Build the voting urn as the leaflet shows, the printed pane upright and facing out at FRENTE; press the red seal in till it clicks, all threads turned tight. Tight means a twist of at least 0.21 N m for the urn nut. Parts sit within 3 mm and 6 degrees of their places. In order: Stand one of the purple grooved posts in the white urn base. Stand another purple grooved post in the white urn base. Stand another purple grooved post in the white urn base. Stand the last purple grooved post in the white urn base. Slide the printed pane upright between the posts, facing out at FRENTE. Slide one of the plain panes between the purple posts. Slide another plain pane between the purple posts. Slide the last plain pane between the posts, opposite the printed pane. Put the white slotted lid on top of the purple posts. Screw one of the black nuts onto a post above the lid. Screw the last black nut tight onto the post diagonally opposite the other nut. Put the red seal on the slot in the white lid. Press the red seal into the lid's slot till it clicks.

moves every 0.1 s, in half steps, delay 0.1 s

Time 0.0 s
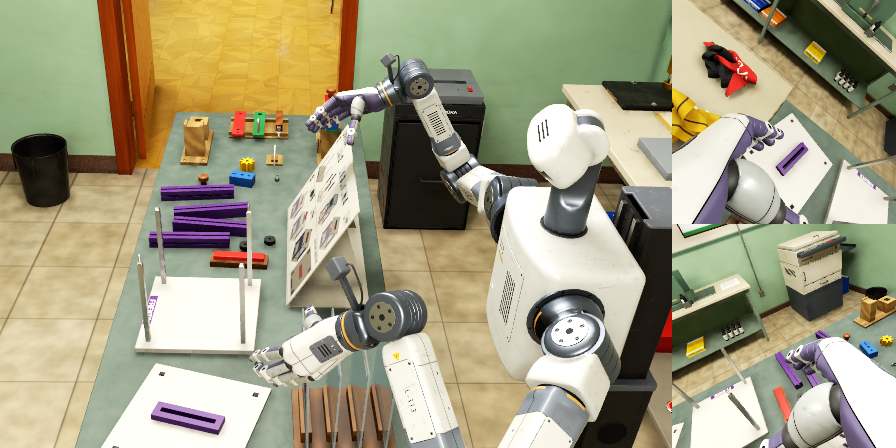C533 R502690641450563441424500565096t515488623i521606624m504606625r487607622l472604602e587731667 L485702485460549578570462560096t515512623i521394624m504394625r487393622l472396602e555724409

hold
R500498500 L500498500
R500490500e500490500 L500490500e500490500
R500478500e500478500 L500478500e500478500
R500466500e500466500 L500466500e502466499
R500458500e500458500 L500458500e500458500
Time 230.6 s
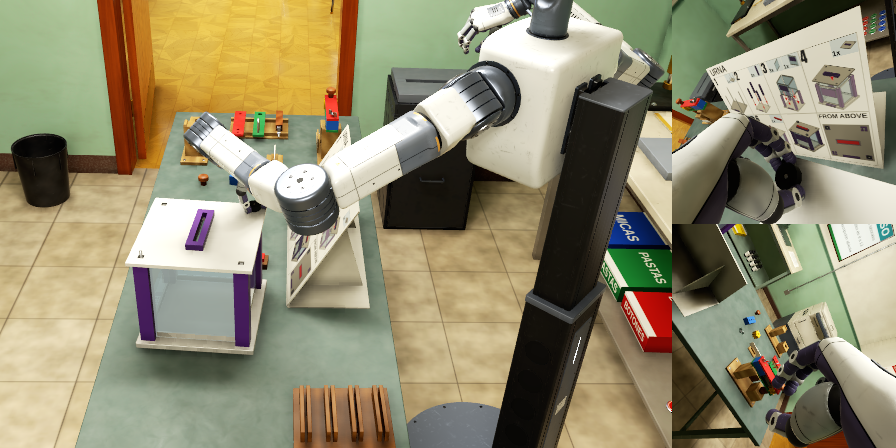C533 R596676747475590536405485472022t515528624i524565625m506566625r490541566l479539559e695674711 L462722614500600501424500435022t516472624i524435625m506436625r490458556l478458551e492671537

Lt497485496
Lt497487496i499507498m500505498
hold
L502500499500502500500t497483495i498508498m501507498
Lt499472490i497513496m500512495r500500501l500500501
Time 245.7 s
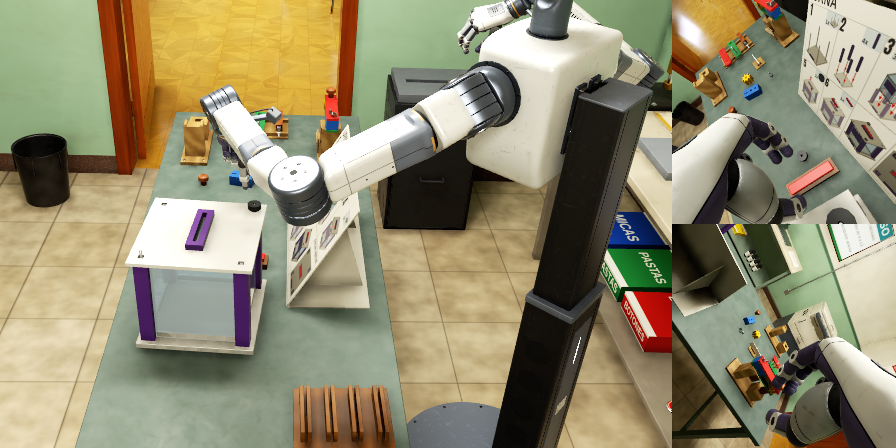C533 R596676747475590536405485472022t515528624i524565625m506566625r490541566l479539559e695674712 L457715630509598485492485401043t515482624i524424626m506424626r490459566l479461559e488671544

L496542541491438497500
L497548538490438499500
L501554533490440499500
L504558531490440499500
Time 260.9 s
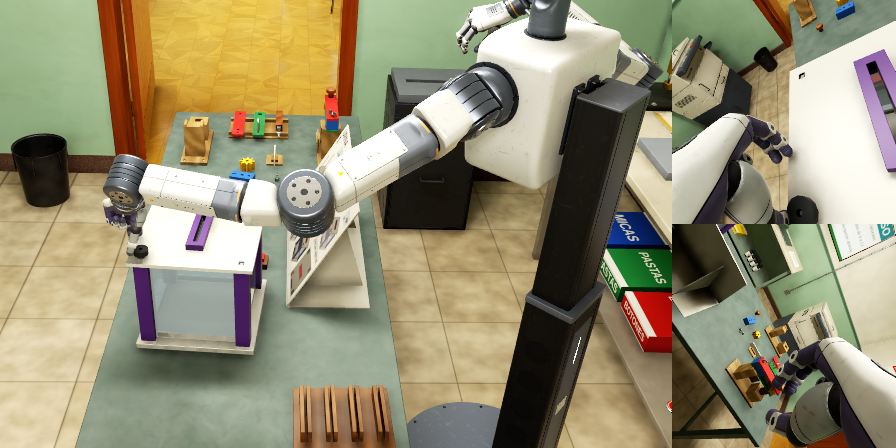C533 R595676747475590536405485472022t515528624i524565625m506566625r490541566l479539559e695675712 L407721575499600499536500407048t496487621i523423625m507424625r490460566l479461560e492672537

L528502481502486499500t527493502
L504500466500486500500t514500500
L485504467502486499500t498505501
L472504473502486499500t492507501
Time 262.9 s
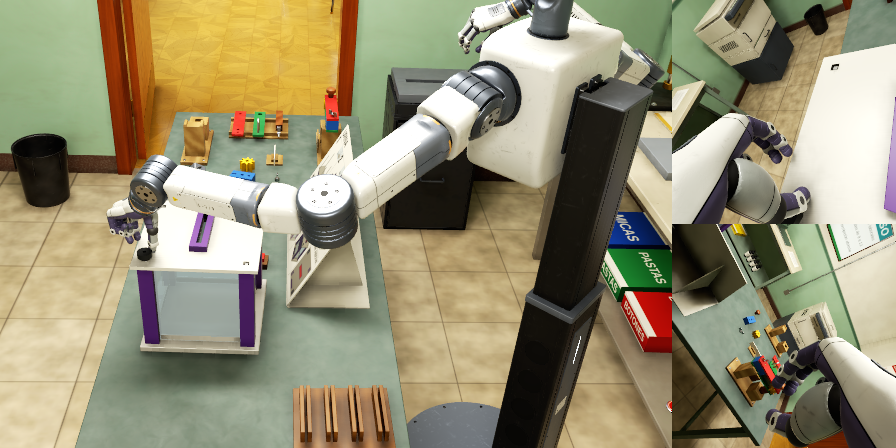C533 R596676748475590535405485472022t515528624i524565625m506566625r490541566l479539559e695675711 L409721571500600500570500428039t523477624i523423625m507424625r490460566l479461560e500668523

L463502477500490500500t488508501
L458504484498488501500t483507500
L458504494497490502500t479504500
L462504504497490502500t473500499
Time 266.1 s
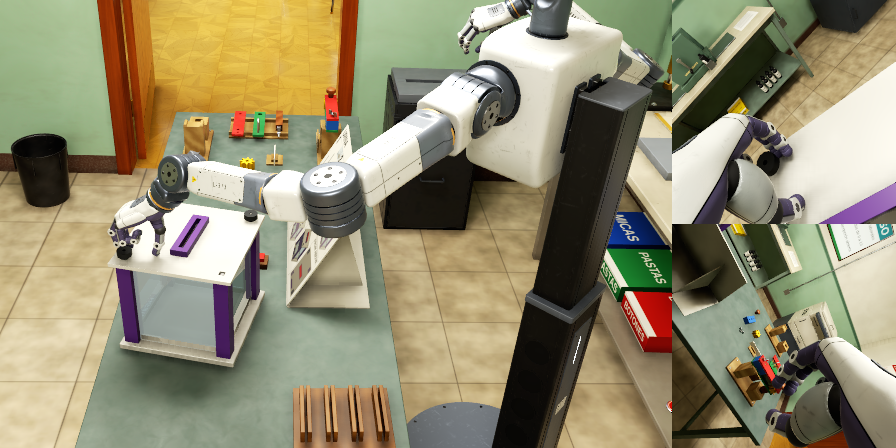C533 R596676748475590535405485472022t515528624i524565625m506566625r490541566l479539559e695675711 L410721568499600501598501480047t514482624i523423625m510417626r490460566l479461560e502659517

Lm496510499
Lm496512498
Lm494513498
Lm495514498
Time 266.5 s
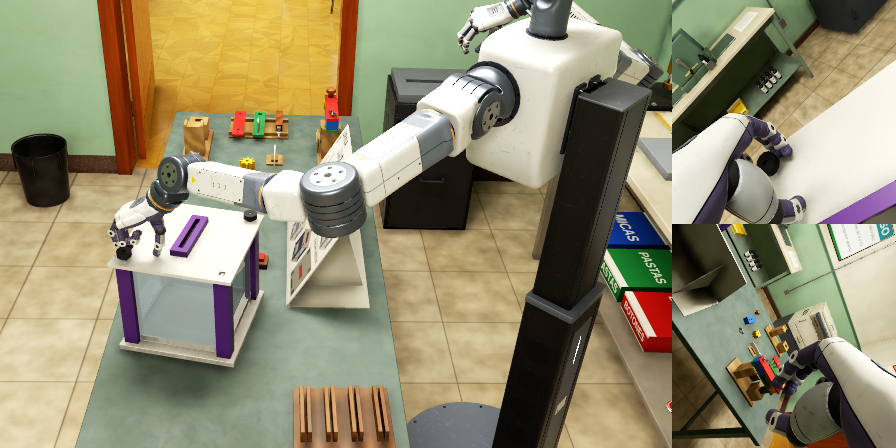C533 R596676748475590535405485472022t515528624i524565625m506566625r490541566l479539559e695675712 L410721568499600501598501479048t515483624i523423625m510417626r490460566l479461560e502658516

L502506484m495515497
Lm496515497
Lm496516496
hold
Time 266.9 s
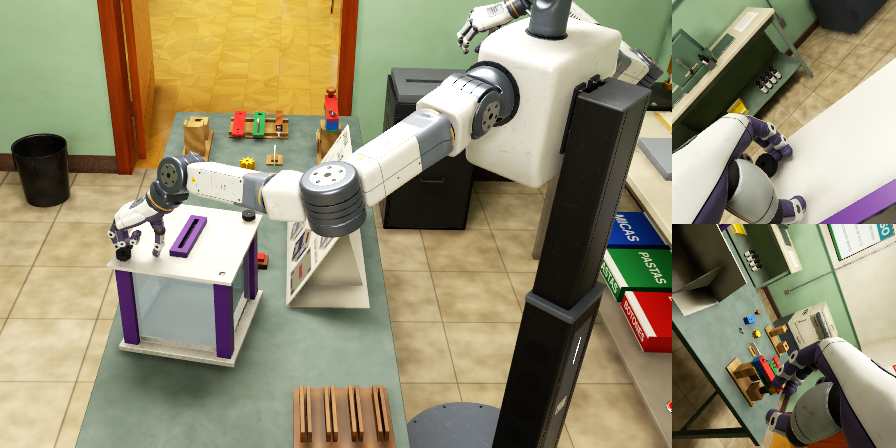C533 R596676748475590535405485472022t515528624i524565625m506566625r490541566l479539559e695675712 L410721568499600501598501479046t515483624i523423625m507420626r490460566l479461560e503658516

Lm497512497
hold
L498502487m497508498
L479502480m498507498
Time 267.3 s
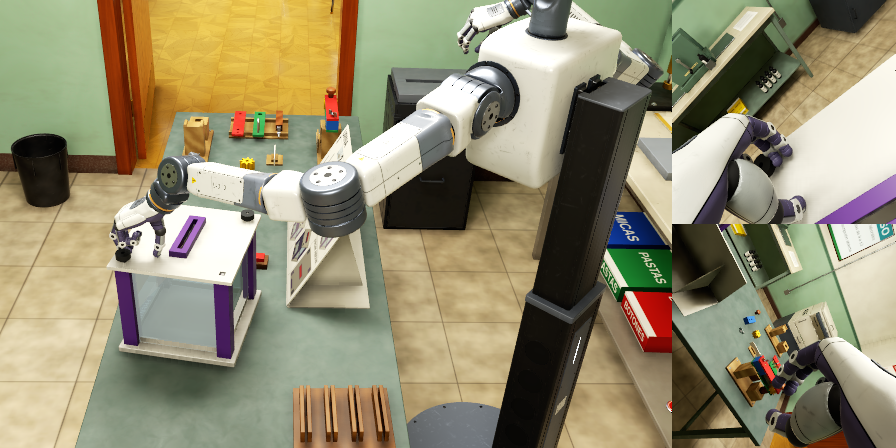C533 R596676748475590535405485472022t515528624i524565625m506566625r490541566l479539559e695675712 L410721567499600501598501479042t515483624i523423625m506428625r490460566l479461560e503658516

L461500473m498505498
L443498468m498503499
L438496469m498498500
L451500473m499496501
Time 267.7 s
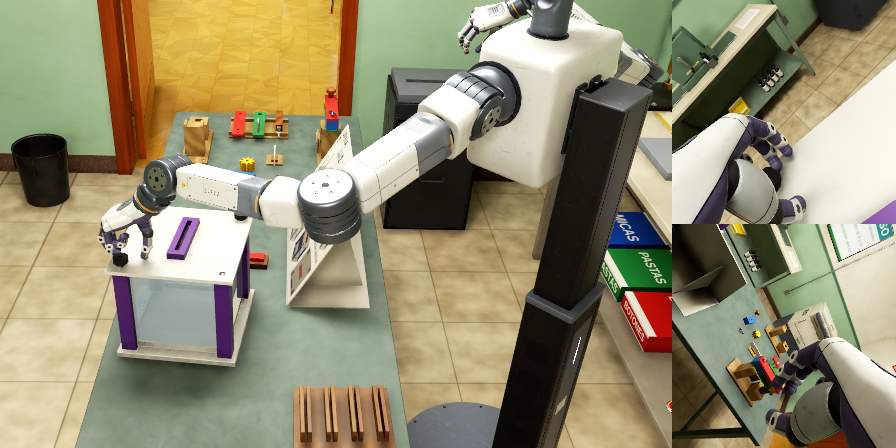C533 R596676747475590535405485472022t515528624i524565625m506566625r490541566l479539559e695675712 L403721564500600500598500480040t515483624i523423625m504433623r490460566l479461560e501664520

L467500479m501494502
L476500485m502493502
L472500490m503494501
L467502498t496493500
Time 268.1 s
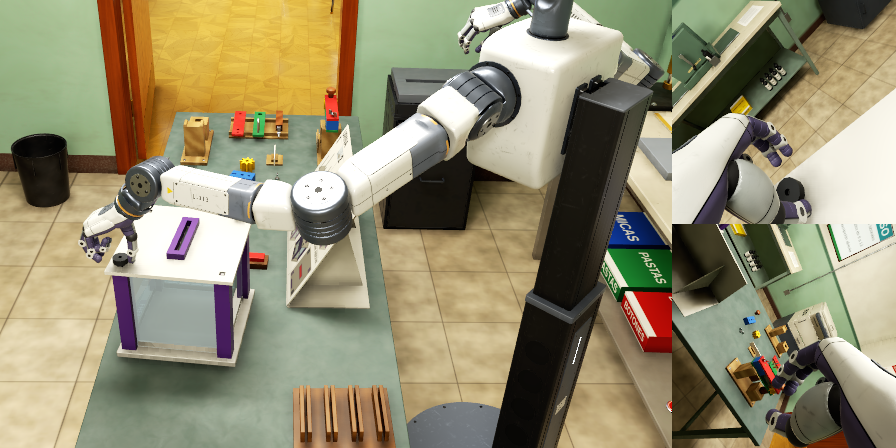C533 R596676747475590535405485472022t515528624i524565625m506566625r490541566l479539559e695675712 L397721560500600500598500481050t518490625i523423625m505426625r490460566l479461560e498668525

L463502506t495489500
L468502517t493482499
L476502526t493475499
L487502531t494469498
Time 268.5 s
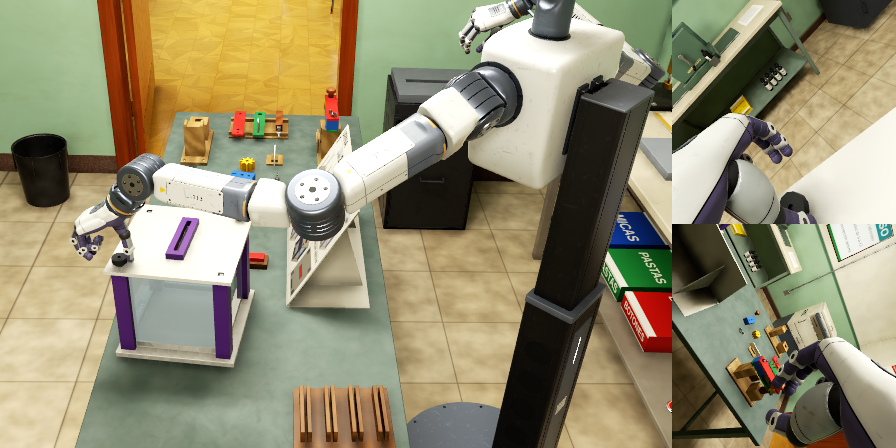C533 R596676747475590536405484472022t515528624i524565625m506566625r490541566l479539559e695675712 L393721561501600500598499482063t518502624i523423625m507423625r490460566l479461560e495671532

L501502531t497473497
L518500524t499481497
L528498513
L532498501t502507502
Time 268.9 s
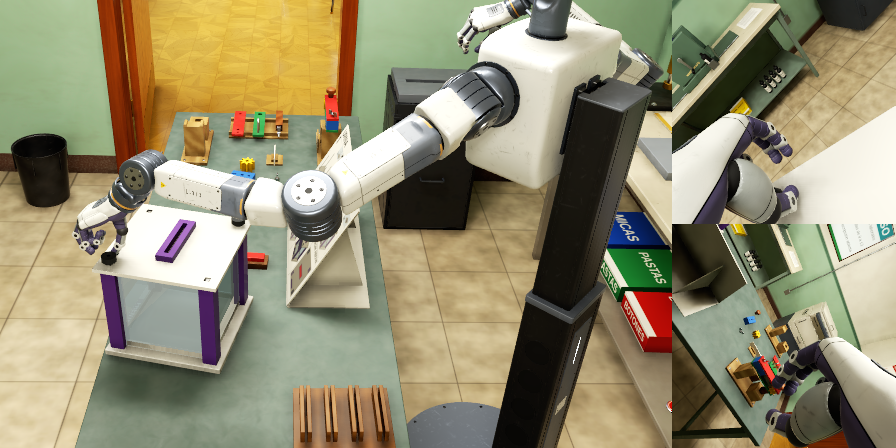C533 R595676747475590535405485472022t515528624i524565625m506566625r490541566l479539559e695675712 L394721567500600500598500481031t512469622i523423625m507423625r490460566l479461560e494672533

L528500488t503513502
L522500478t502513502
L511502473
L499500469
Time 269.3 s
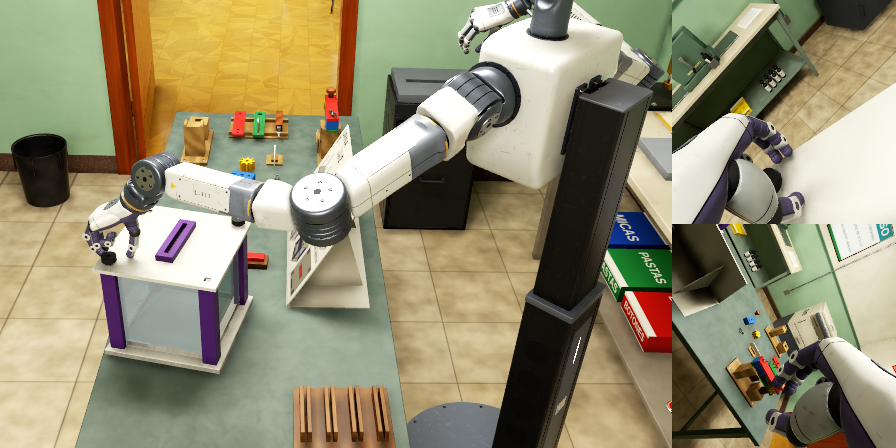C533 R596676747475590536405485472022t515528624i524565625m506566625r490541566l479539559e695675712 L399721565499600500598501481041t515479624i523423625m507423625r490460566l479461560e498669526

L488500472
L479500480t501501500
L472502490
L469502501
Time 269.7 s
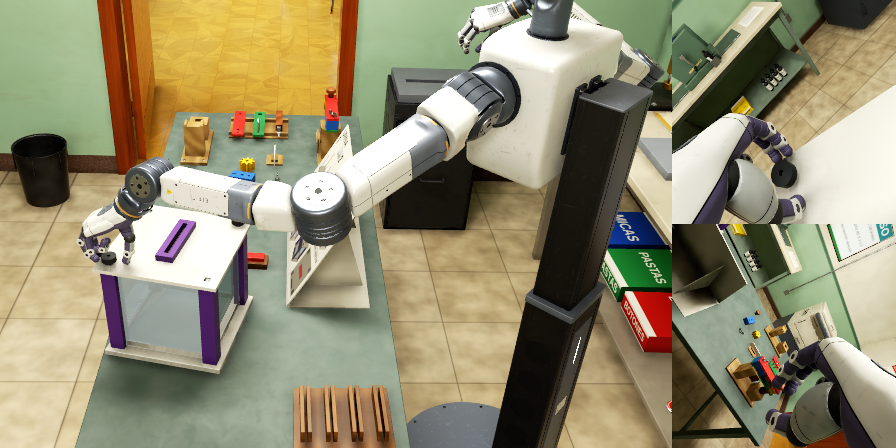C533 R596676747475590536405485472022t515528624i524565625m506566625r490541566l479539559e695675712 L396721560500600500598500481044t515482624i523423625m507423625r490460566l479461560e498668526

L472500512
L478500522
L488500529
L498500533t501494500
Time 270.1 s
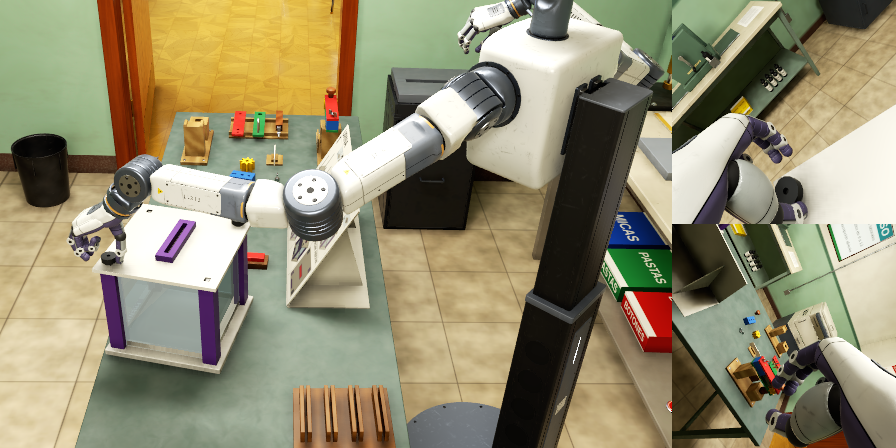C533 R596676747475590536405485472022t515528624i524565625m506566625r490541566l479539559e695675712 L392721562500600500598500481051t514489624i523423625m507423625r490460566l479461560e494671532

L507500532t501492500
L519502521t501493500
L529502512t500499500
L532498498
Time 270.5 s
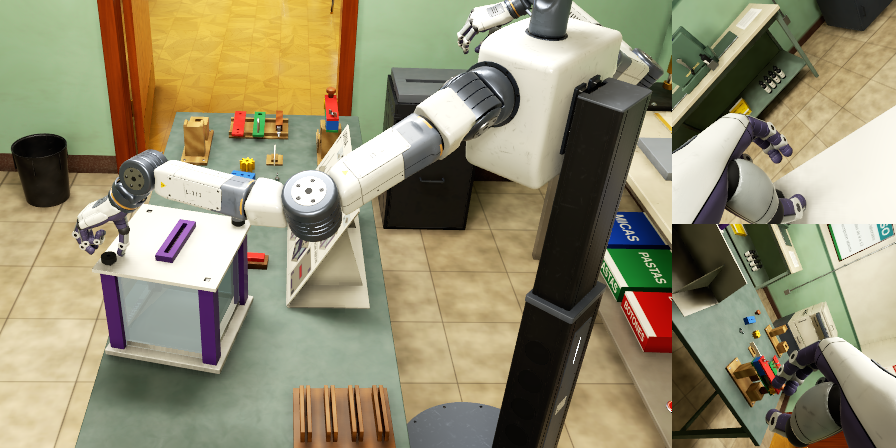C533 R595676747475590535405485472022t515528624i524565625m506566625r490541566l479539559e695675712 L394722567500600500598500481043t515481624i523423625m507423625r490460566l479461560e494672533

L531498489
L521498477t500501500
L511502473
L497502471
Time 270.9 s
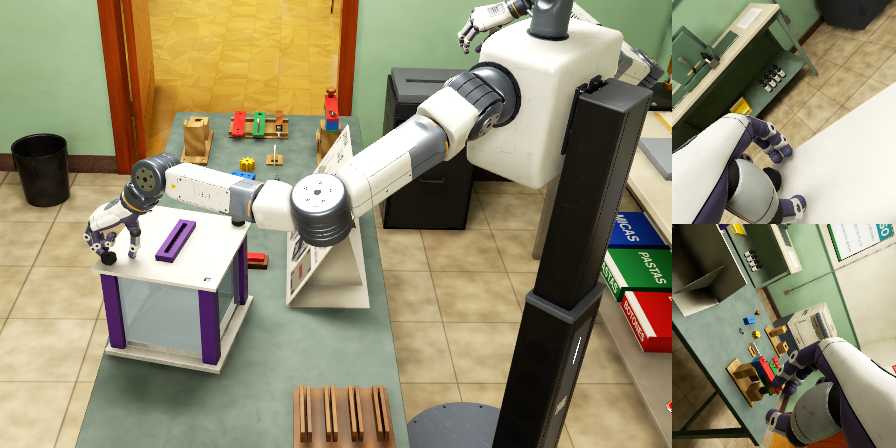C533 R596676747475590536405485472022t515528624i524565625m506566625r490541566l479539559e695675712 L399721564499600500598500481044t515482624i523423625m507423625r490460566l479461560e498669526

L488502472
L478500478
L473500489
L471500503
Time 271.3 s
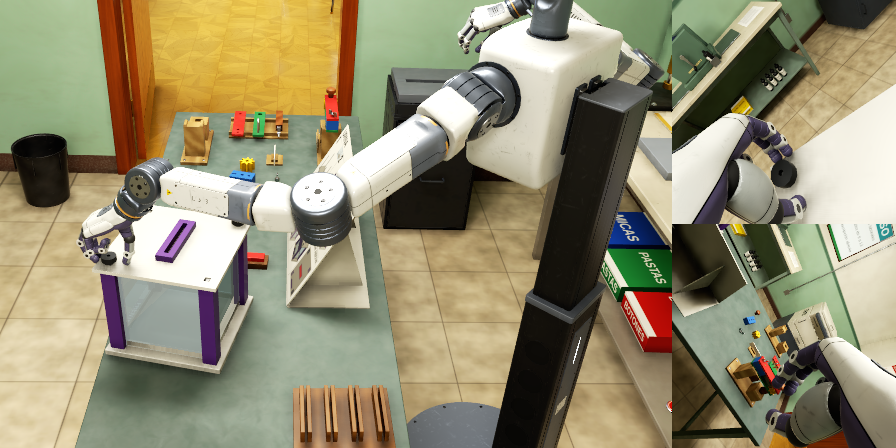C533 R596676747475590536405485472022t515528624i524565625m506566625r490541566l479539559e695675712 L397721560500600500598500481044t515482624i523423625m507423625r490460566l479461560e498669526

L470500513
L478500522
L487500528
L499502532t501493500
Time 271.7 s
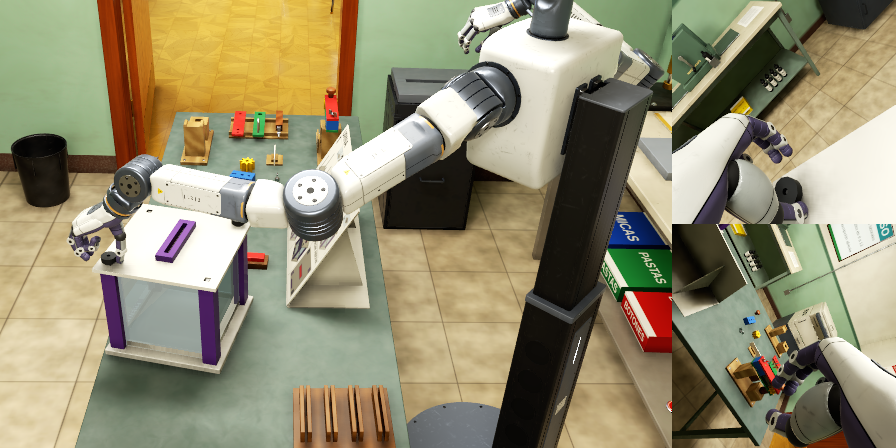C533 R596676747475590536405485472022t515528624i524565625m506566625r490541566l479539559e695675712 L392721562500600500598500481050t514489624i523423625m507423625r490460566l479461560e494671533

L508502531t501492500
L520502523t501493500
L529500512t500499500
L540500502e520480458
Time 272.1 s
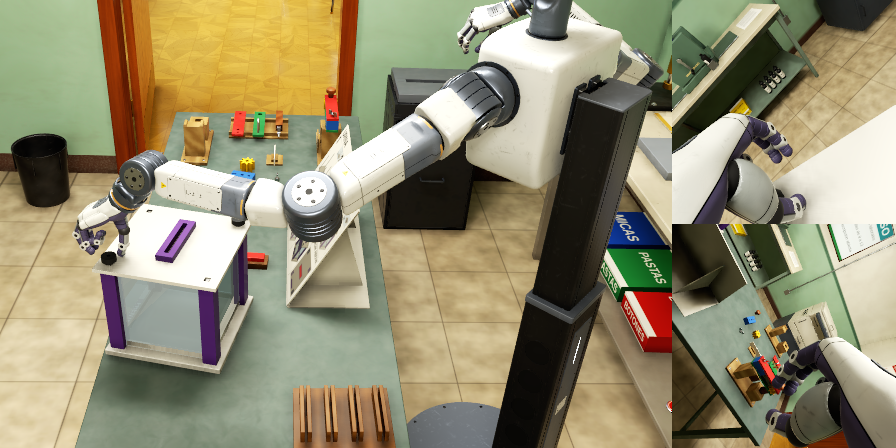C533 R596676747475590536405485472022t515528624i524565625m506566625r490541566l479539559e695675712 L394722567500600500598500481042t515481624i523423625m507423625r490460566l479461560e494672533

L545500496t500502500
L537500480
L523500466
L511502466
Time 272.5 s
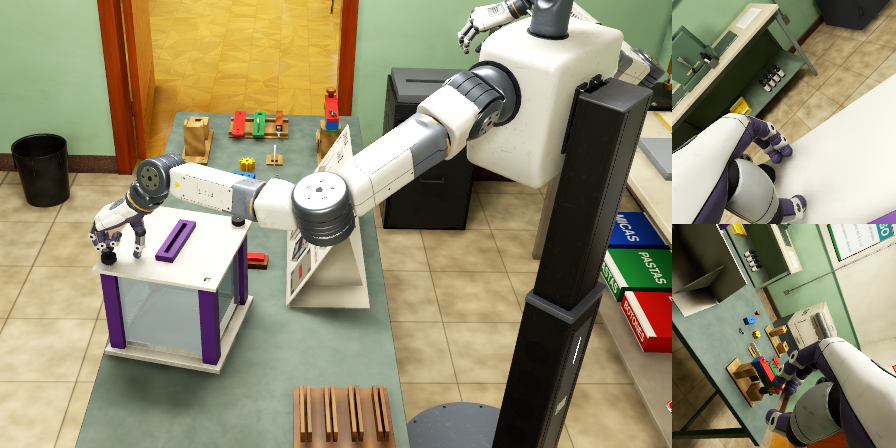C533 R596676747475590535405485472022t515528624i524565625m506566625r490541566l479539559e695674711 L401722565499600500598501481044t515482624i523423625m507423625r490460566l479461560e499668524

L507504481
Lm498504500
L503504491499498498500m497506500
Lm497507500
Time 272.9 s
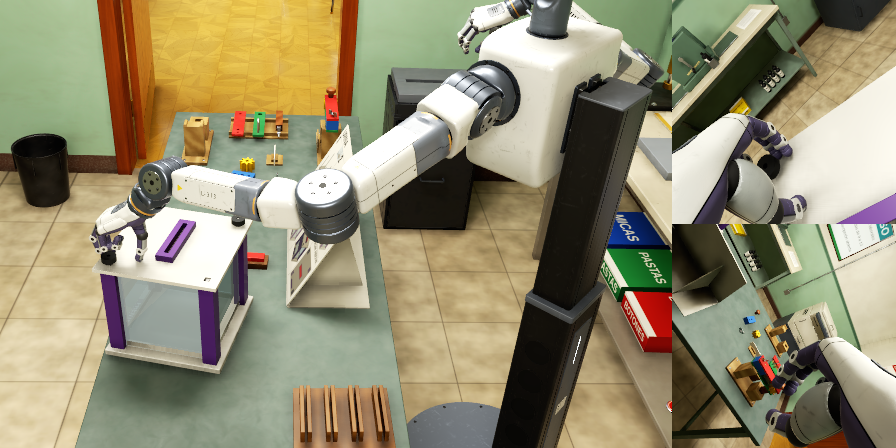C533 R596676748475590535405485472022t515528624i524565625m506566625r490541566l479539559e695674711 L402722563499600500598501480047t515482624i523423625m508418626r490460566l479461560e500665521

Lm497509499
Lm497510499
L491504487m497511498
L474504483m497512498
L459502479m497512498
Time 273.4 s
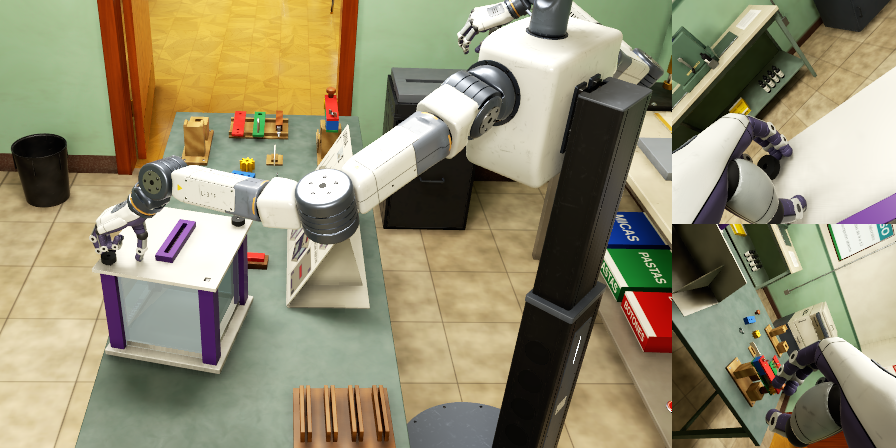C533 R596676748475590535405485472022t515528624i524565625m506566625r490541566l479539559e695674711 L402721563499600501598501480046t515483624i523423625m507419626r490460566l479461560e500665521

L451500477m498511498
L453498481m499508498
L466498482m501499500
L474500483m501494501
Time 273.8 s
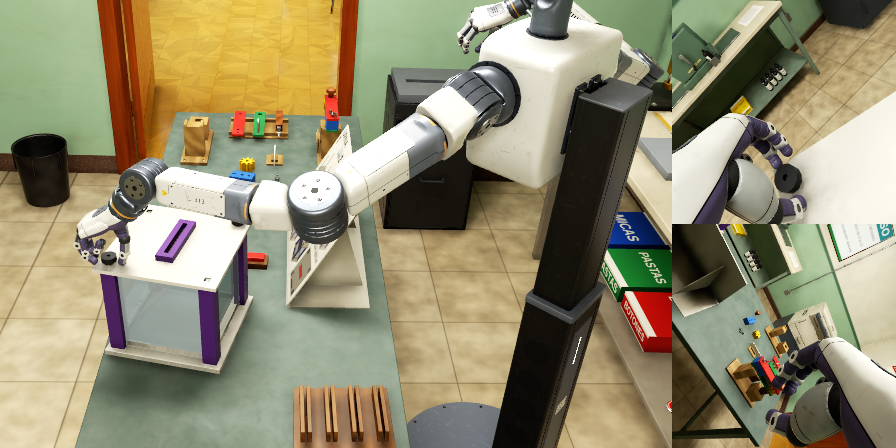C533 R596676747475590536405485472022t515528624i524565625m506566625r490541566l479539559e695674711 L394721559500600500598500481040t515483624i523423625m505431624r490460566l479461560e496669529

L474500486m502493501
L469500494t499496500m501495501
L467502505t499494499
L470502520t501492499
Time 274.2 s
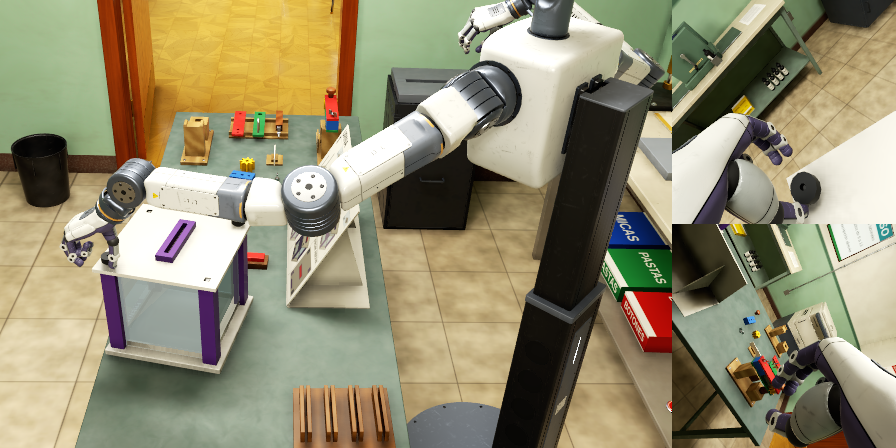C533 R596676747475590536405485472022t515528624i524565625m506566625r490541566l479539559e695674711 L389721556500600500598500481049t514488625i523423625m506425625r490460566l479461560e493670535

L481502532t503492499
L494500538t505492500
L507500539t508494501
L518500538t512498501
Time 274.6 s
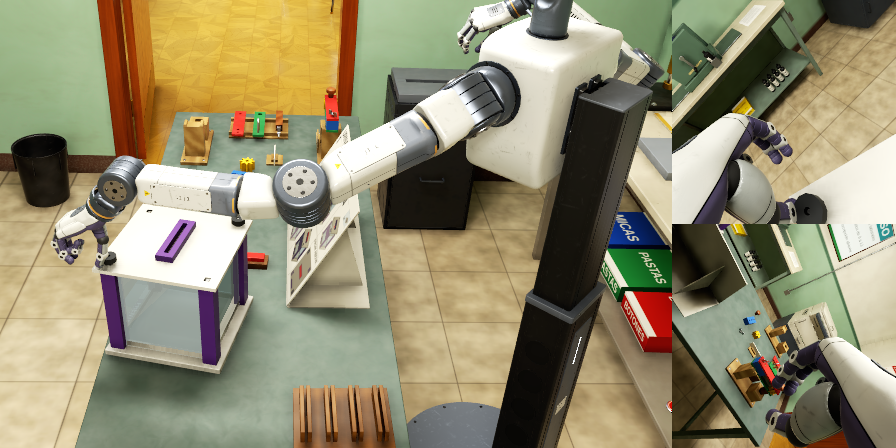C533 R595676747475590536405485472022t515528624i524565625m506566625r490541566l479539559e695674711 L385722559500600500598500481041t507480623i523423625m506424625r490460566l479461560e490670541

L529504529t513505502
L537506512t510511502
L535504491t504512502
L527500479t497506500
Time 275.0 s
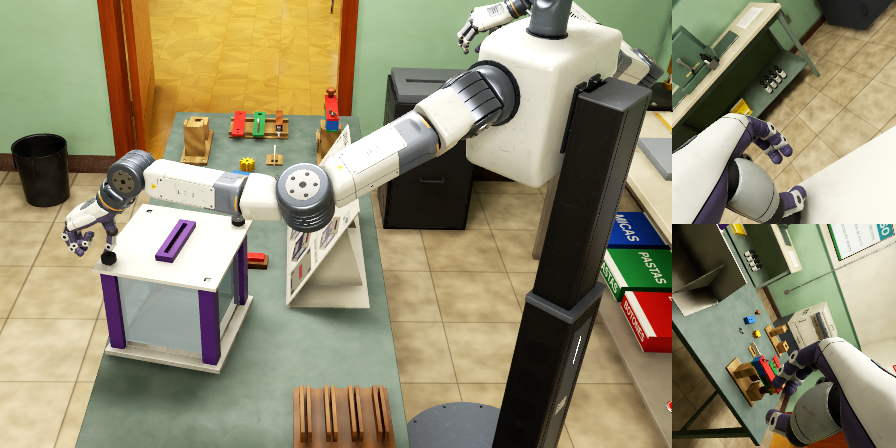C533 R596676748475590535405485472022t515528624i524565625m506566625r490541566l479539559e695674711 L388721565500600500598500481036t519475624i523423625m506424625r490460566l479461560e492672537

L516500473t495503500
L504500471t494501500
L492500469t494500500
L482500473t495498499
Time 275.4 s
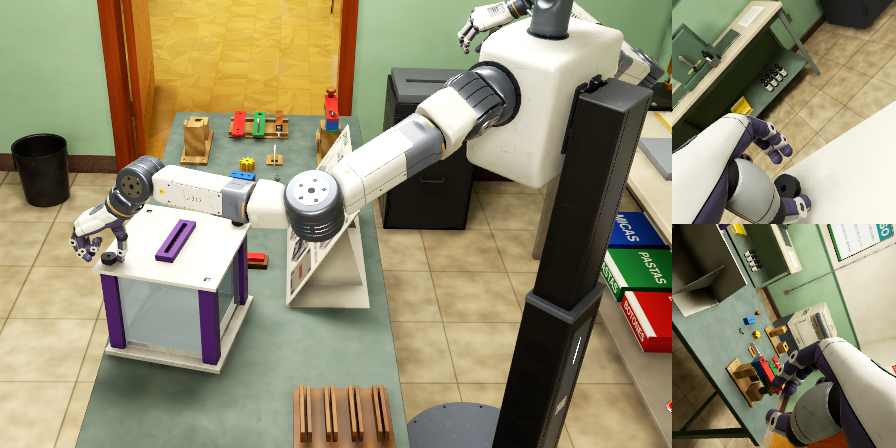C533 R596676747475590536405485472022t515528624i524565625m506566625r490541566l479539559e695674711 L393722560500600500598500481046t518485625i523423625m506424625r490460566l479461560e495670531

L472502483t496496499
L467502493t496494499
L468502509
L476500521t501495500
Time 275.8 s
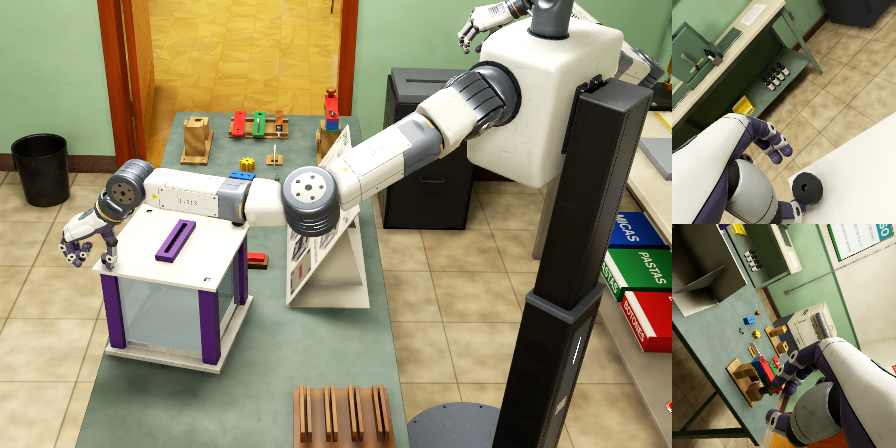C533 R596676747475590536405485472022t515528624i524565625m506566625r490541566l479539559e695674711 L389722556500600500598500481046t512485624i523423625m506424625r490460566l479461560e493671535

L484500530
L496500534t505497500
L507502536t507498500
L518502534t510502501
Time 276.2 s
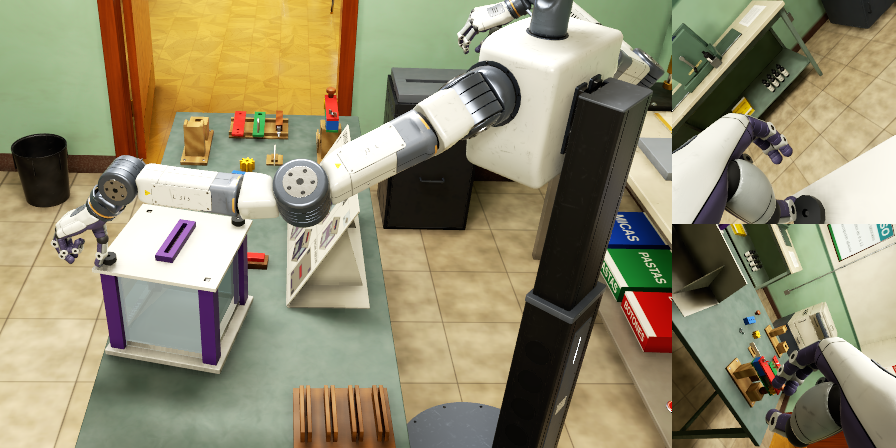C533 R596676747475590536405485472022t515528624i524565625m506566625r490541566l479539559e695674711 L385722560500600500598500481040t507478623i523423625m506424625r490460566l479461560e489671542

L528504524t510507502
L536504510t508511502
L535504491t504512502
L529502478t500508501
